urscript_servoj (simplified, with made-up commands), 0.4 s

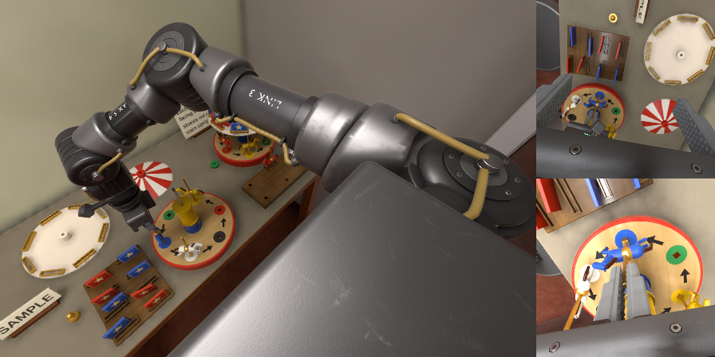R joints 93 -2 -122 78 -59 9 -90, 540 -31 166, 0 0 -100, 99 -15 0, 5. L joints 122 15 -126 80 -70 35 -120, 600 200 422, 0 0 -100, 100 -3 0, 110. Torso joints 875. Base. Camera 103 -52 762, 43 -43 -80, -71 -71 0
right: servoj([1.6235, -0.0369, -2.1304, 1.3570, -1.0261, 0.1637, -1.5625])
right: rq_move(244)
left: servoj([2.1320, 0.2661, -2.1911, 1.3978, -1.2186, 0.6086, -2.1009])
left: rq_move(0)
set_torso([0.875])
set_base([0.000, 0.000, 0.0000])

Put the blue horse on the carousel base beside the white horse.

right: servoj([1.6033, -0.0425, -2.1389, 1.3399, -1.0169, 0.1589, -1.5707])
right: rq_move(255)
left: servoj([2.1326, 0.2673, -2.1905, 1.4001, -1.2185, 0.6076, -2.0998])
set_base([0.000, 0.000, -0.0002])
